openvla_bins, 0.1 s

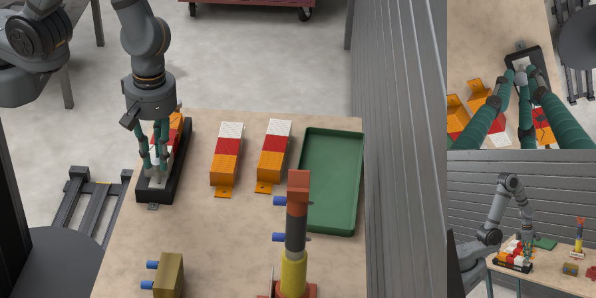R -140 24 1558, 1 78 62, -95 20 -23, 24. Base. Camera 1084, -2 -79 -62

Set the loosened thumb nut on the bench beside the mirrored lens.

128 126 126 128 138 136 29 128 128 128
